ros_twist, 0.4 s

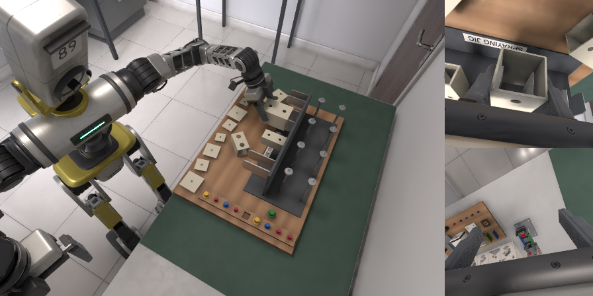R 420 -240 370, 0 0 -100, 0 100 0, 110. L 358 492 134, 48 12 -87, -23 97 1, 62. Base. Camera 671 -102 877, -37 41 -83, 74 67 0

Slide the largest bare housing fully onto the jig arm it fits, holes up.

right_twist: {linear: {x: 0.000, y: 0.000, z: 0.000}, angular: {x: 0.00, y: 0.00, z: 0.00}}
right_gripper: {position: 0.110}
left_twist: {linear: {x: 0.059, y: 0.014, z: -0.001}, angular: {x: 0.00, y: 0.00, z: 0.00}}
left_gripper: {position: 0.054}
cmd_vel: {linear: {x: 0.000, y: 0.000}, angular: {z: 0.000}}
